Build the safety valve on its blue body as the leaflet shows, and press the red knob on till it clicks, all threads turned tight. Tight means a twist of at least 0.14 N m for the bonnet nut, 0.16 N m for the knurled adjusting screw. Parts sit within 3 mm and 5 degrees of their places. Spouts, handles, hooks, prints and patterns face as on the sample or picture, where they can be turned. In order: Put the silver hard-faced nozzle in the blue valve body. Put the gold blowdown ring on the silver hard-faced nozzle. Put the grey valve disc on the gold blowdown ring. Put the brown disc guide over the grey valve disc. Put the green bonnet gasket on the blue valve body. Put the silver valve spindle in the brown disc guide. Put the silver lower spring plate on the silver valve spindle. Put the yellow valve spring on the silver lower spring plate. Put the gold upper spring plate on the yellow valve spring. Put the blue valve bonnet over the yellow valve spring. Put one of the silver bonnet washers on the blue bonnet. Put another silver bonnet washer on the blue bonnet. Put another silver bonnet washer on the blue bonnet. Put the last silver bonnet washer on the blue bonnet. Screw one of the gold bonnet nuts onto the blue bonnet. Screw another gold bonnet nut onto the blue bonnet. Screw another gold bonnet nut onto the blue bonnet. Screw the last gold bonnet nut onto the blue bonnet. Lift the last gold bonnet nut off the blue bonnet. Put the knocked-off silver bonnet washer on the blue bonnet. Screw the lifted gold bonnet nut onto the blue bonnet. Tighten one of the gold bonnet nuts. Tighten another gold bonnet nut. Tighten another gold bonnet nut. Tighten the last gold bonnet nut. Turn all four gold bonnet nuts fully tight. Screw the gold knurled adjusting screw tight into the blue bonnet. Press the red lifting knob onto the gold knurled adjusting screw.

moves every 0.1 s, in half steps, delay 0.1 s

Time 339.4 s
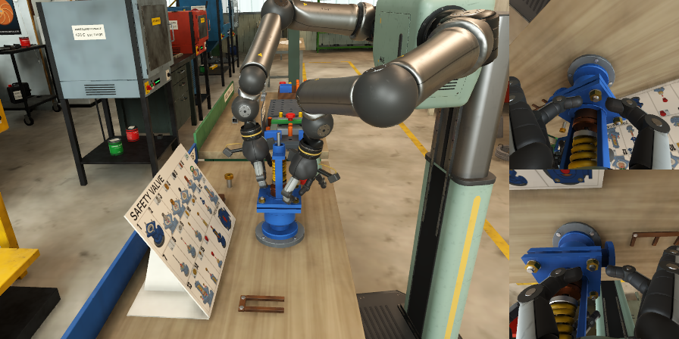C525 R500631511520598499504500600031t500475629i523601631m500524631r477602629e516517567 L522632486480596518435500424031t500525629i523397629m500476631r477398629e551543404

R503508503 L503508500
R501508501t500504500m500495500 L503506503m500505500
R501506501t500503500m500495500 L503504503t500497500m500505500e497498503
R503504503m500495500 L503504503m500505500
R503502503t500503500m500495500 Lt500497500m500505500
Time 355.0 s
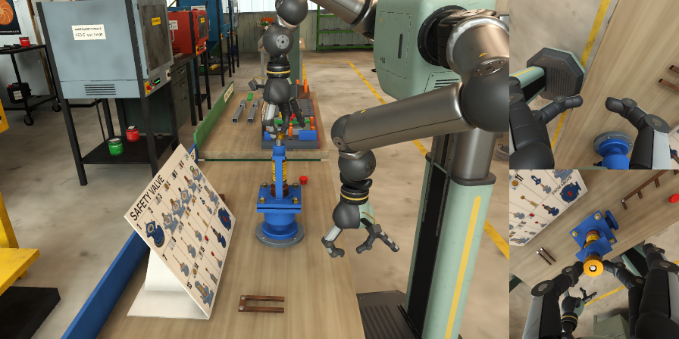C525 R511587498500600500558500582024t500477645i523578645m500519647r477589640e525489566 L549645438500600500403500477031t500525629i523398629m500477631r477398629e584539383

R503508503
R503508503
R501508501
R501508501
R503506503
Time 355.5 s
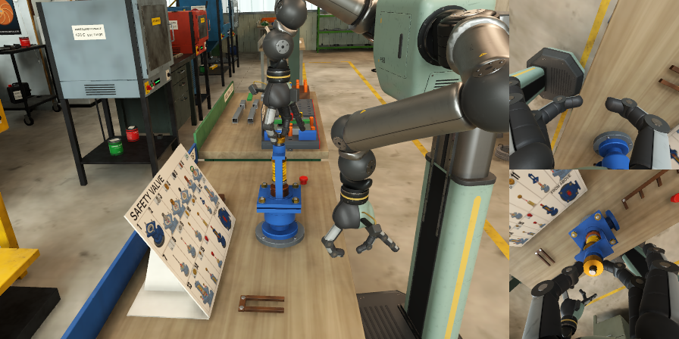C525 R511590498500600500558500582024t500477645i523578645m500519647r477589640e525490566 L549645438500600500403500477031t500525629i523398629m500477631r477398629e584539383

hold
hold
hold
R506502506499500501500t500509497m500484495
R510504510496500501500t500499500m500499500
R511506514494500503500m500501500
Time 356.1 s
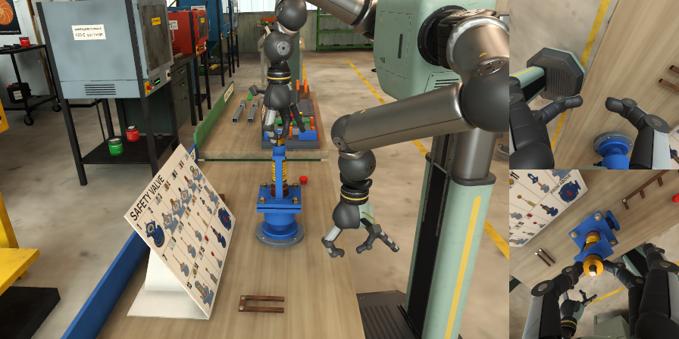C525 R511591498499600499558502582026t500475645i523578645m500518647r477589640e524491568 L549645438500600500403500477031t500525629i523398629m500477631r477398629e584539383

R512506516494500503500
R514504517497500503500t500502499m500502500
R514504517497500503500t500503499m500502500
R514506520497500503500t500502499i500502499m500506500r500501499
R515506521496500501500t500500499i500513493m500510500r500507495
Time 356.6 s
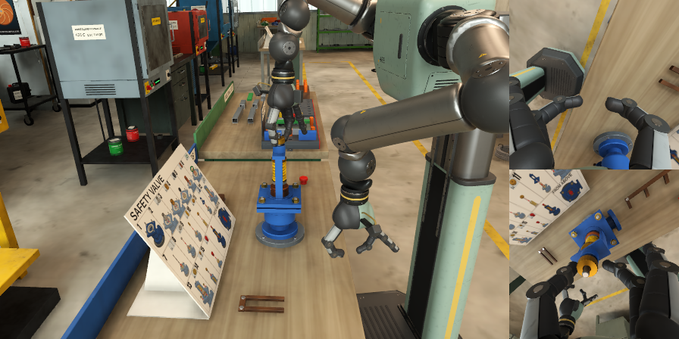C525 R513592500496600495558507582036t500467645i523578645m500521647r477589640e523491572 L549645438500600500403500476031t500525629i523398629m500477631r477398629e584539383

R512504527t500498499i500516491m500512500r500509493
R509504533t500496499i500515491m500513500r500508494
R502504542503496500500t500496499i500511492m500512500
R496504551503494500500t500496499i500508494m500512500r500510492e501494533
R505502554501494499500t500497500m500512500e504492535
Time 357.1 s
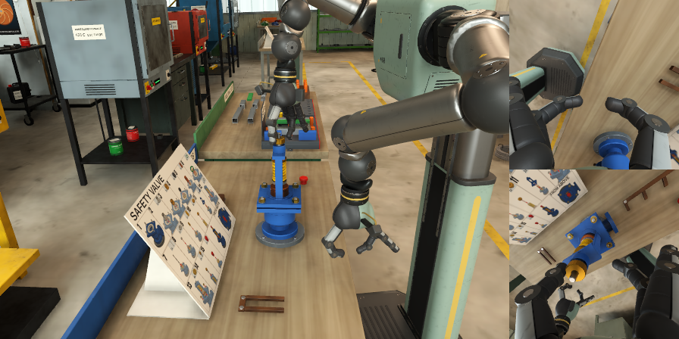C525 R513592506495600493556509582072t500448644i523597634m500537647r477594637e523491579 L549645438500600500403500476031t500525629i523398629m500477631r477398629e584539383

R520500547501494499500i500504496
R536498529501492499500i500503497
R545498509500490500500t500506501
R547498485500490500500t500506501
R543500464500486497500
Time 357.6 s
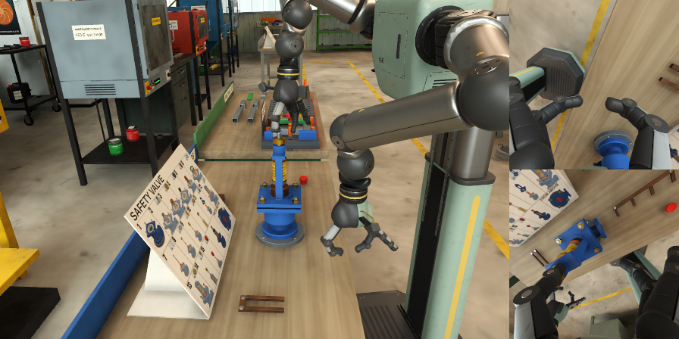C525 R518593515495600493554509584080t500450644i523602629m500547647r477602630e524489586 L549645439500600500403500477031t500525629i523398629m500477631r477398629e585539383

R519500454501488499500 L503500497500500500500
R497500453500490500500t500495501
R477500467500492500500t500493500
R465500481500492500500t500492500
R462500501500494500500
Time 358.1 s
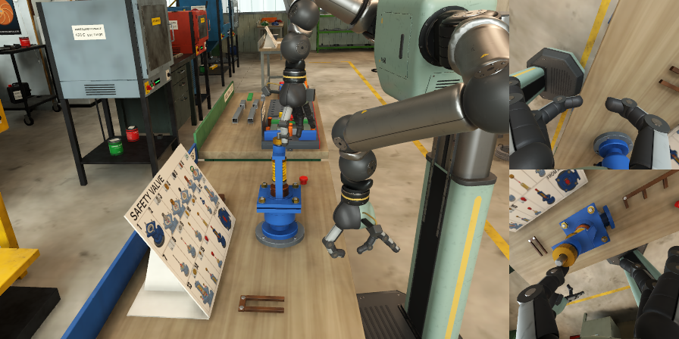C525 R519593504496600493546508589080t500450645i523602629m500547647r477602630e524490577 L549645438500600500403500476031t500525629i523398629m500477631r477398629e584539383

R464498518500494500500t500496500
R474496531499494501500t500499500
R484498541499494501500t500501500
R498500544500494500500t500503500
R515498541500492500500t500505500
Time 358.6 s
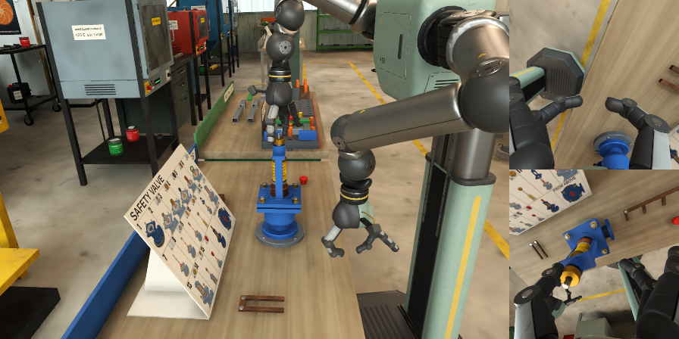C525 R511593510496600492541509591086t500443645i523602629m500547647r477602630e523490582 L549645438500600500403500477031t500525629i523398629m500477631r477398629e584539383

R531498529500492500500t500507500e505490517
R545498512500490500500t500508500
R551498490500488500500t500507500
R549500470500488500500
R523500458500490500500
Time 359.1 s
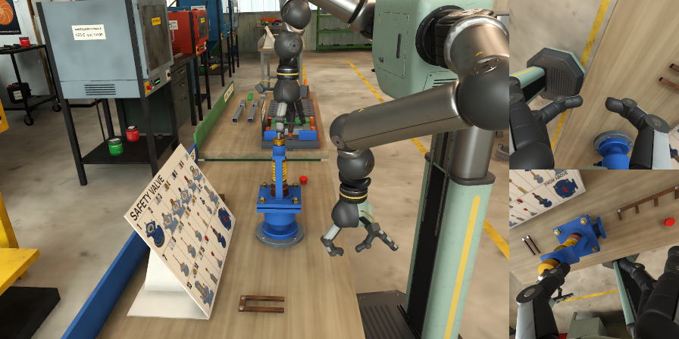C525 R518593514496600492536509593075t500454645i523602629m500547647r477602630e524488586 L549645439500600500403500477031t500525629i523398629m500477631r477398629e584539383

R504500455501490499500t500495500
R484500463501492499500t500492500
R468500475500494500500t500491500
R459498495499494501500t500492500
R459498512499494501500t500494500
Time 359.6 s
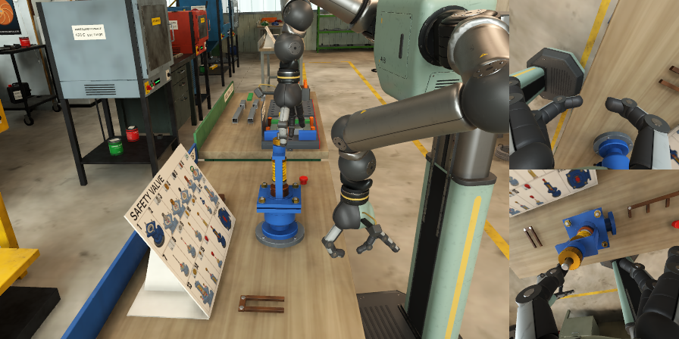C525 R516593504498600493528508596080t500449645i523602629m500547647r477602630e524489578 L549645438500600500403500476031t500525629i523398629m500477631r477398629e584539383

R468498528500494500500
R478498538500494500500
R495498541500494500500t500502500
R511498540500494500500t500505501
R528498532500494500500t500507501
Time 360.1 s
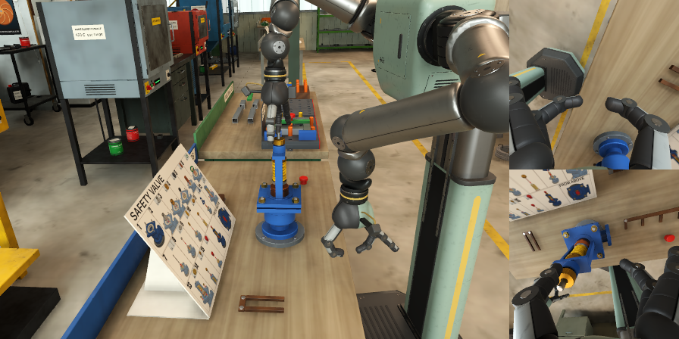C525 R509593512498600492523508597089t500441644i523602629m500547647r477602630e523489583 L549645438500600500403500477031t500525629i523398629m500477631r477398629e584539383

R544498516500492500500t500509501e505490511
R554498495499488499500t500508500
R553500474499486499500t500504500
R530500459500488500500t500499500
R509500455501490499500t500495500
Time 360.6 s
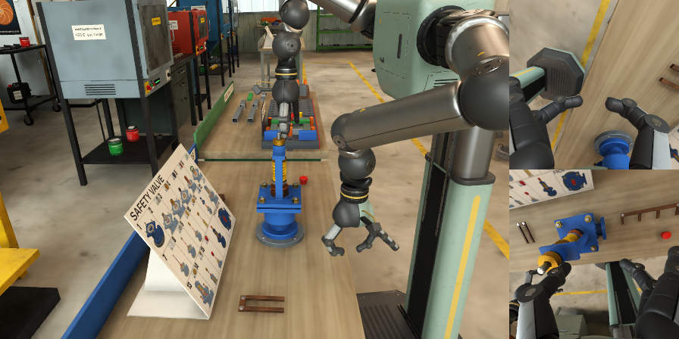C525 R518593513498600492518509598073t500456645i523602629m500547647r477602630e525487586 L550644439500600500403500477031t500525629i523398629m500477631r477398629e584539383

R488500459500492500500t500492500
R471500470499492501500t500491500
R461500488500494500500t500491500
R459500506500496500500
R464498523499494501500
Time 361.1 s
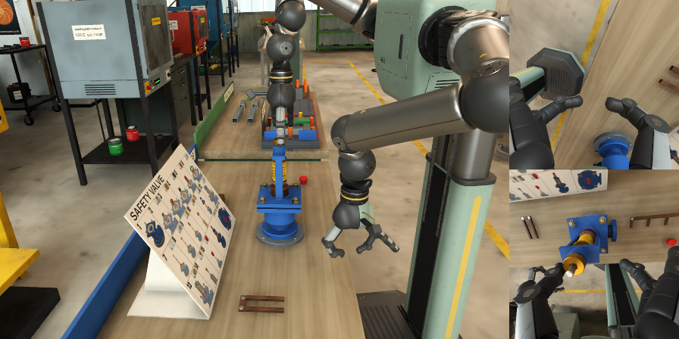C525 R512593505499600492510508599083t500446645i523602629m500547647r477602630e524488578 L549645438500600500403500476031t500525629i523398629m500477631r477398629e584539383

R475498535500494500500
R491498539500494500500
R508498540500494500500t500504500
R526498533500492500500t500507500
R542498521500490500500t500509500e505490511
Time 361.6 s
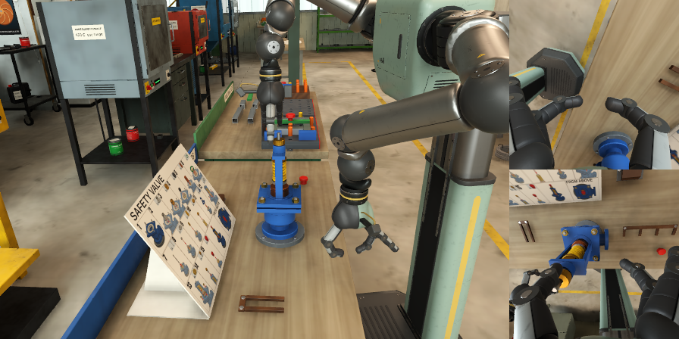C525 R506593514499600492506508599088t500442645i523602629m500547647r477602630e524488585 L549645438500600500403500477031t500525629i523398629m500477631r477398629e584539383

R552498499500488500500t500507500e504490493
R556500480500486500500
R536500462500488500500
R516500454501490499500t500495500
R492500457500492500500t500492500
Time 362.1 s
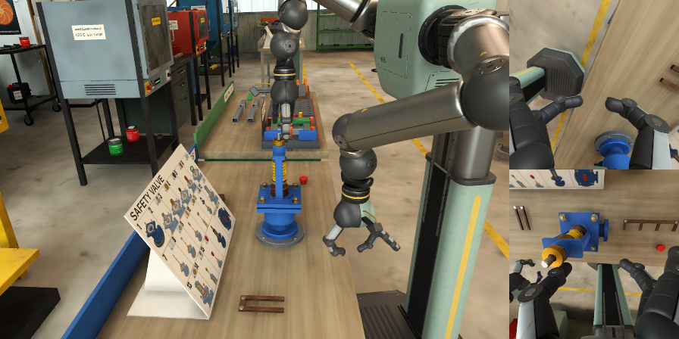C525 R516593511500600492499508600074t500456645i523602629m500547647r477602630e525486584 L550645439500600500403500477031t500525629i523398629m500477631r477398629e585539383

R475500466500492500500t500491500
R462498484500494500500t500492500 L500498503
R458498499500494500500
R463498516499494501500
R471498531499494501500t500501500
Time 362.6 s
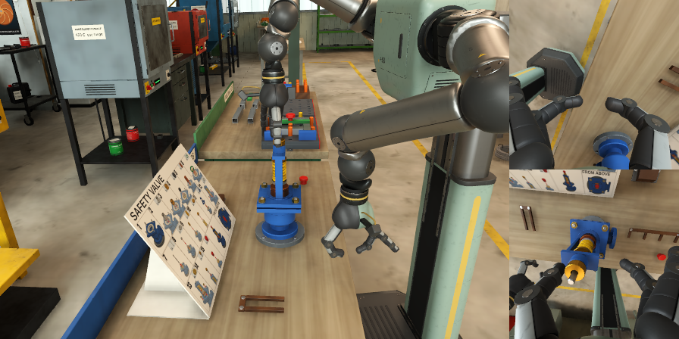C525 R507593506501600492491508599084t500446645i523602629m500547647r477602630e524488577 L549645438500600500403500477031t500525629i523398629m500477631r477398629e584539383

R487498541500494500500t500503500
R502498542500494500500t500505500
R522500537500492500500t500506501
R542498526500490500500t500507501
R555500505500490497500
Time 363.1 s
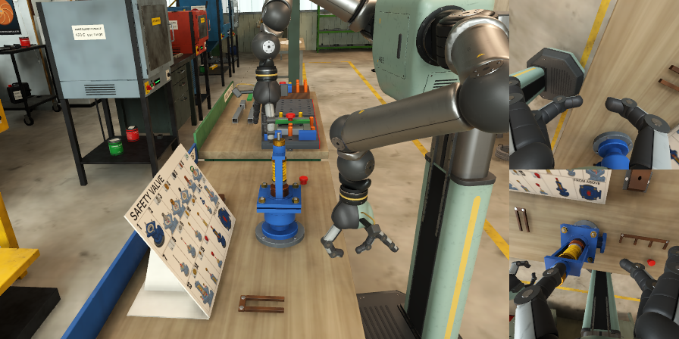C525 R505593515500600492488508599081t500449645i523602629m500547647r477602630e525487585 L549645439500600500403500477031t500525629i523398629m500477631r477398629e584539383

R553500485500490500500e503494480
R537500467500490500500
R521500455500490500500t500495500
R498500455500492500500t500493500
R482500462500494500500t500493499
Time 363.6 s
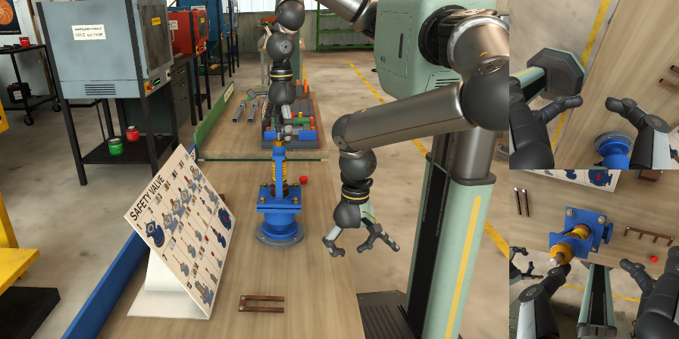C525 R514593509501600492479508597076t500453646i523602629m500547647r477602630e525486581 L550645439500600500403500477031t500525629i523398629m500477631r477398629e584539383

R481498469t500495499
R489498477
R496498487t500501500
R503498497t500503500
hold
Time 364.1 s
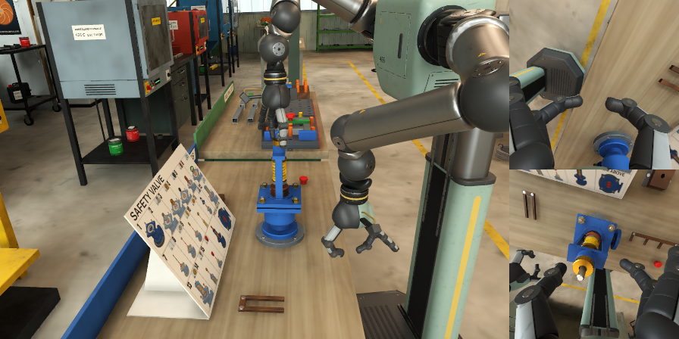C525 R510593502502600492477508597082t500448645i523602629m500547647r477602630e525487574 L549645439500600500403500477031t500525629i523398629m500477631r477398629e584539383

hold
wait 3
R501498504
hold
hold
hold
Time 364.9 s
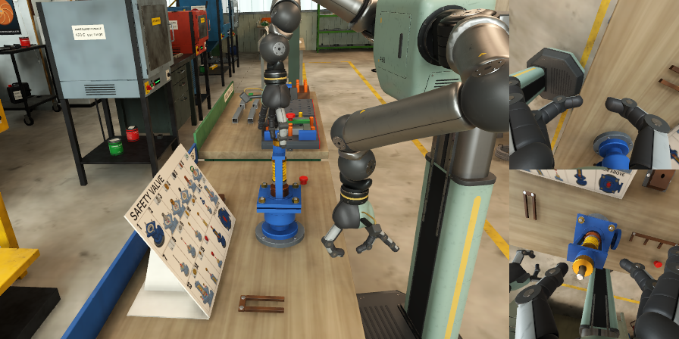C525 R510593502502600492478508597079t500450645i523602629m500547647r477602630e525487574 L549645438500600500403500477031t500525629i523398629m500477631r477398629e584539383

R506502486508500503500
R512504472515500505500
R512502478511500503500
hold
R501498504
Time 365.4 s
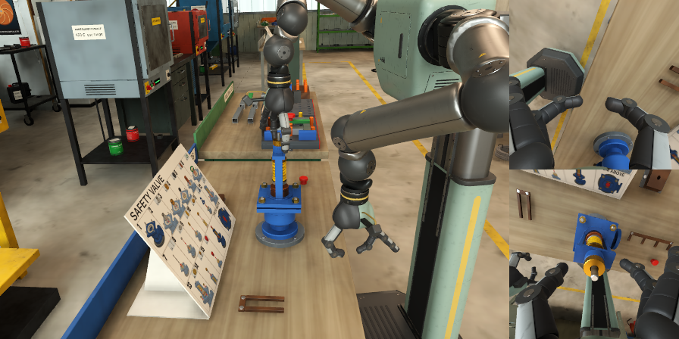C525 R511593498500600500478500597079t500450645i523602629m500547647r477602630e527487564 L549645438500600500403500477031t500525629i523398629m500477631r477398629e584539383

hold
hold
hold
R503494500t500503500m500497500r500501499
R499490501t500504500m500495500
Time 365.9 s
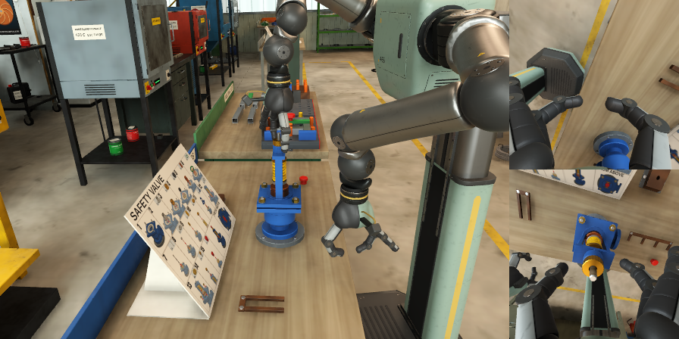C525 R511593498500600500478500597079t500450645i523602629m500547647r477602630e527487564 L549645439500600500403500477031t500525629i523398629m500477631r477398629e584539383

Rt500504500
Rt500503500m500495500
Rt500503500m500495500
Rm500495500
Rt500503500m500495500
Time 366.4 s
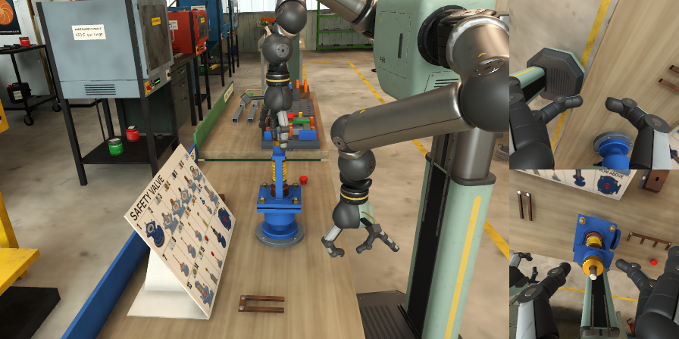C525 R511592498500600500478500597068t500455645i523602629m500540647r477601631e527486564 L549645439500600500403500477031t500525629i523398629m500477631r477398629e584539383

Rt500505500m500495500
Rt500505500m500495500
Rt500505500m500495500
R503498503t500505500m500495500
Rt500505500m500495500
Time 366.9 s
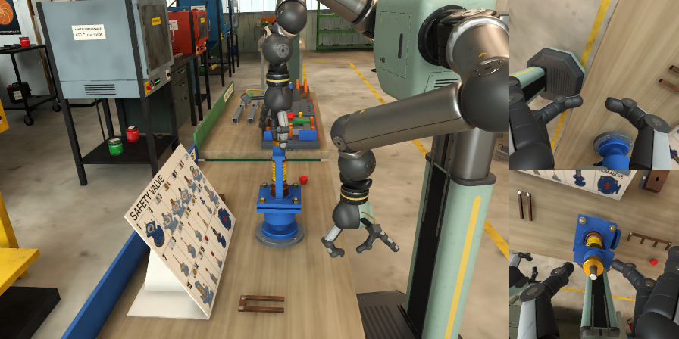C525 R511592498500600500478500597056t500460645i523602629m500533647r477601631e527486564 L549645438500600500403500477031t500525629i523398629m500477631r477398629e584539383

Rt500505500m500495500
Rt500505500m500494500
Rt500505500m500494500
Rt500505500m500494500
Rt500505500m500494500
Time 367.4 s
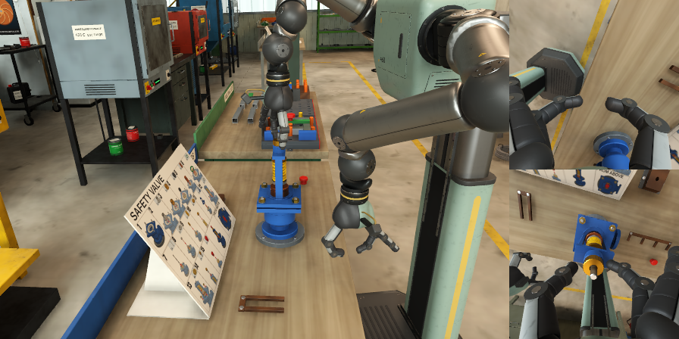C525 R511592498500600500478500597041t500466645i523602629m500526647r477601631e527486564 L549645438500600500403500477031t500525629i523398629m500477631r477398629e584539383

Rt500505500m500494500
Rt500505500m500494500
R503498503500506500500t500505500m500499500
R503498503500536500500t500505500
R503500500500568500500t500505500m500500499
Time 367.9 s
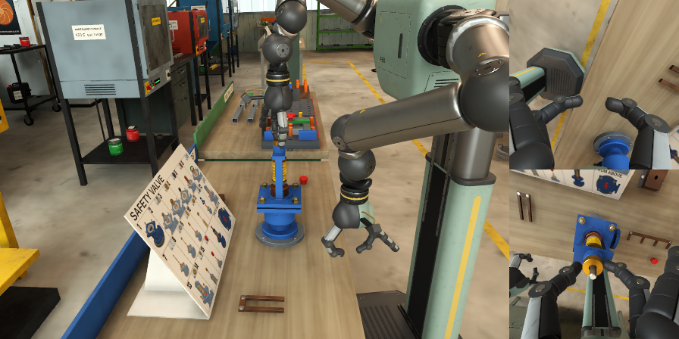C525 R511592498500600500483500599030t500473645i523602629m500521647r477601631e527486564 L549645439500600500403500477031t500525629i523398629m500477631r477398629e584539383

R503500500500584500500t500501500m500496499
R503498503500586500500t500512496i500497502m500478492r500499500
R503498503499576501500t500523490i500494505m500462480r500497502e491516503
R504498501499562501500t500531484i500494505m500453469r500494505
R503496500500558500500i500494505m500454470r500495504
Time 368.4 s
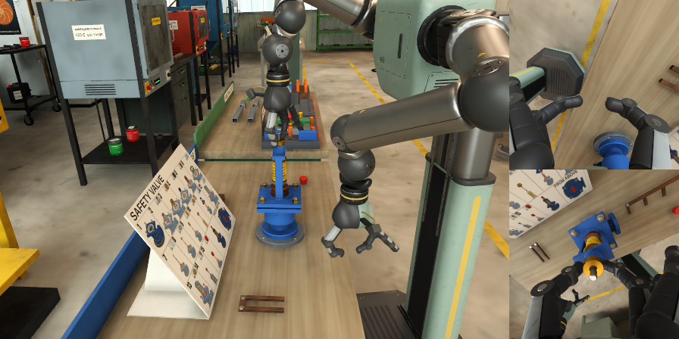C525 R511593498500600500552500585025t500476644i523599632m500519646r477596635e524492566 L549645439500600500403500477031t500525629i523398629m500477631r477398629e584539383

R504496499500554500500t500531485i500494505r500496503
R507496496499540499500i500493505r500496503
R507496496497526500500t500529486i500493504
R507496496499520501500i500493504r500498501
R503498500500496500500i500493504
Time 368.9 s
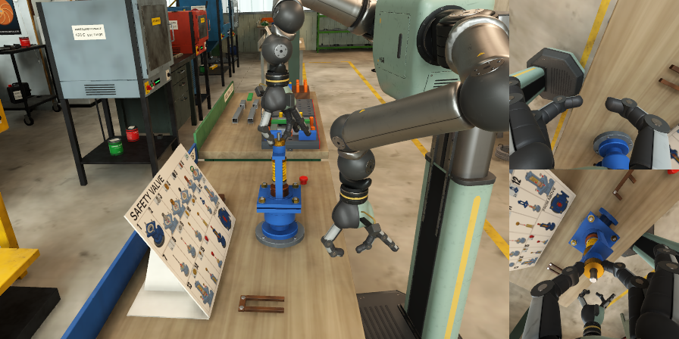C525 R510593499500600500580500560022t500478643i523589639m500518646r477590639e522495567 L549645439500600500403500477031t500525629i523398629m500477631r477398629e584539383

R503498500i500493504
Ri500493504r500497502
Ri500494503r500495503
hold
R504498499500502500500
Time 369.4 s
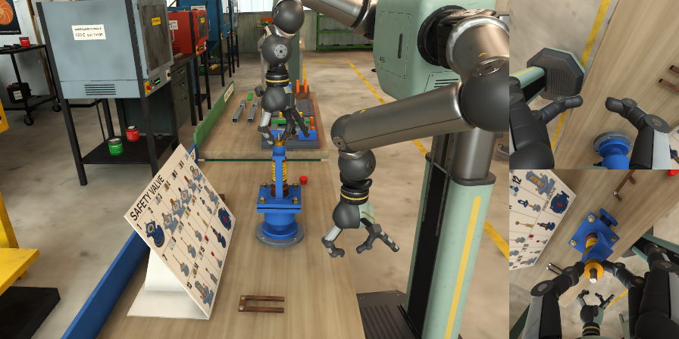C525 R510593499500600501578500562022t500478643i523579645m500518646r477586642e522495567 L549645439500600500403500477031t500525629i523398629m500477631r477398629e584539383

R504498499500508500500
R504498499499512501500
R504498499497514500500
R504498499499514499500
hold
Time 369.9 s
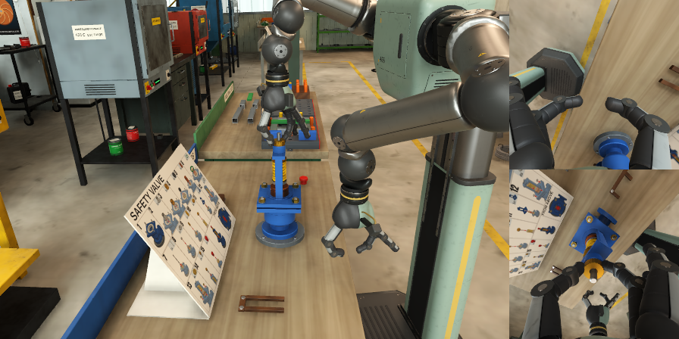C525 R510593499500600500584500555022t500478643i523578645m500518646r477584643e522495567 L549645439500600500403500477031t500525629i523398629m500477631r477398629e584539383

hold
hold
R504498501500500500500
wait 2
R503498500
Rt500518493m500470485r500499500
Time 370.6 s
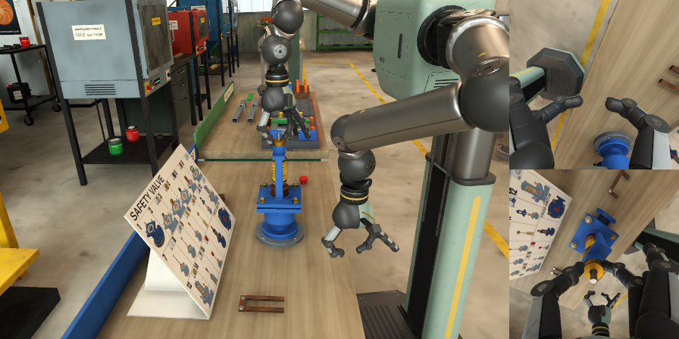C525 R510593499501600501585499553022t500478643i523578645m500518646r477584643e522496567 L549645438500600500403500477031t500525629i523398629m500477631r477398629e584539383

Rt500503499m500494498r500499500
R504498499499502501500t500499500m500500501r500501500
Rm500501500
Rt500499500
hold
Rt500497500m500502499r500499500
R501498501t500491500i500511494m500510499r500508494
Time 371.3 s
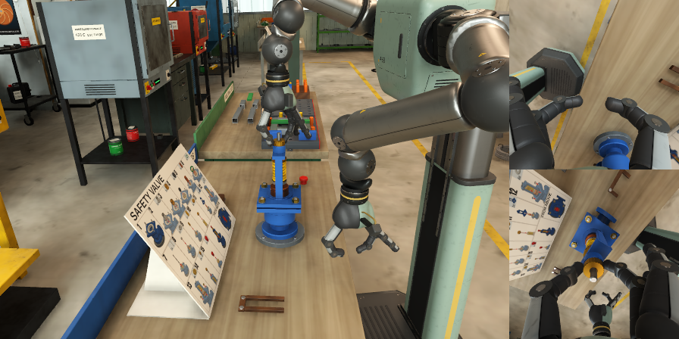C525 R511593499500600501585500552028t500475644i523578645m500521647r477585643e522496567 L549645438500600500403500477031t500525629i523398629m500477631r477398629e584539383

Rt500485501i500516491m500515499r500508495
Ri500519488m500514500r500514490
Rt500492501i500513491m500508501r500510492
Rt500498500i500509493m500503500r500508494
Rr500506495
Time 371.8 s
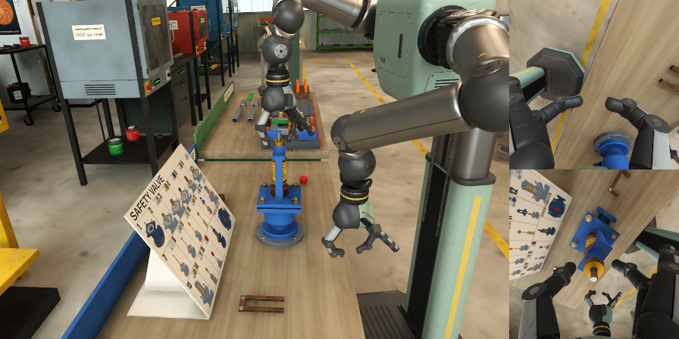C525 R511593499500600501585500553056t500462645i523597634m500536646r477596634e522496567 L549645438500600500403500477031t500525629i523398629m500477631r477398629e584539383

Rt500501500i500503497
hold
hold
R500494508i500501499
R491484520
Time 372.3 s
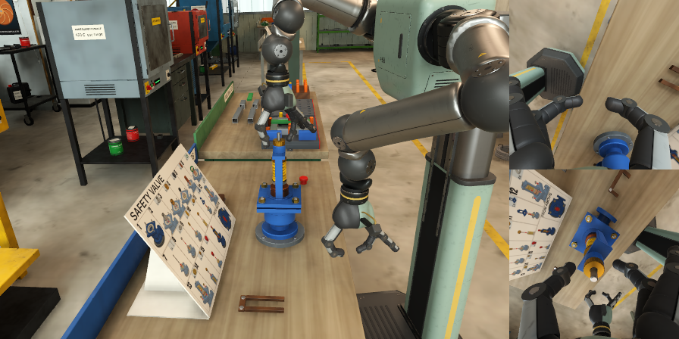C525 R510593499500600501585500553056t500462645i523602630m500536646r477602629e522496567 L549645438500600500403500477031t500525629i523398629m500477631r477398629e584539383

R482484542
R475500575
R474524600500502500500
R481544613500504500500
R494558614500504500500
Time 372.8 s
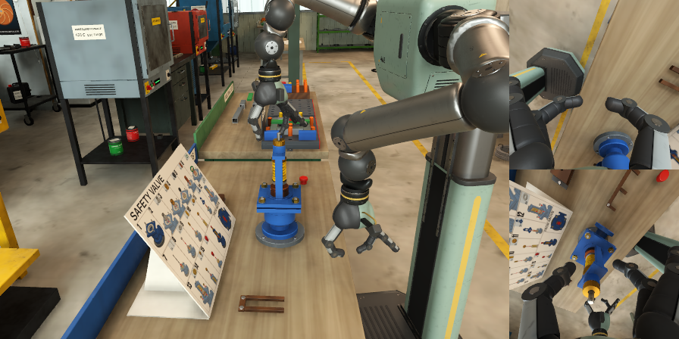C525 R505593513500600500585500552056t500462645i523602629m500536646r477602629e520495581 L549645438500600500403500477031t500525629i523398629m500477631r477398629e584539383

R507566613500504500500e497532592
R517572606500504500500e501534585
R524574602500504500500e504540582
R531578601500506500500e509546581
R537580598e513548579
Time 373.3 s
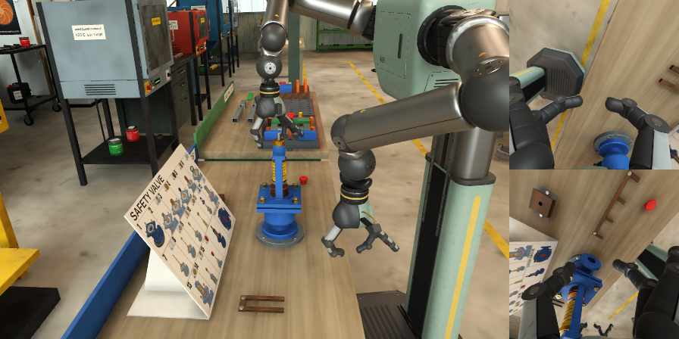C525 R507611543500600500587500549056t500462645i523602629m500536646r477602629e520505606 L549645438500600500403500477031t500525629i523398629m500477631r477398629e584539383

R544578594500504500500
R552578591500506500500e524572582
R558578583e534594590
R565578579499504501500e542588584
R572576572e551580576
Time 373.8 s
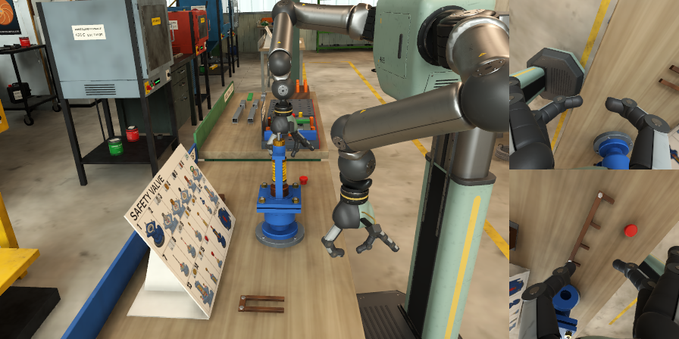C525 R520634567500600500589500545056t500462645i523602629m500536646r477602629e527523629 L549645439500600500403500477031t500525629i523398629m500477631r477398629e584539383

R574568559500502500500e548568562
R563554542500502500500e539550540
R546542525e529542527
R527528510e518532516
R511512503e510520504
